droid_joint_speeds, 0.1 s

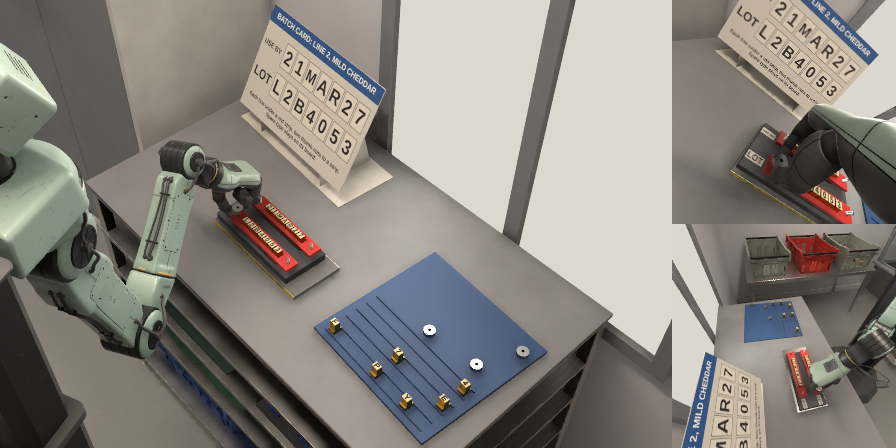R joints -7 12 115 -19 -95 25, 612 18 860, 0 0 -100, 90 -43 0, 10, tips 20 35 148, 21 75 150, 8 54 76, -13 52 67. Torso joints 587. Camera -517 -743 2249, 62 28 -73, 42 -91 0

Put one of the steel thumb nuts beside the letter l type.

[0.00, -0.02, -0.03, 0.00, 0.05, 0.02, 1.00, 0.000, 0.000, 0.000, 0.000, 0.000, 0.000, 0.000, 0.000, 0.000, 0.000, 0.000, 0.000, 0.000]
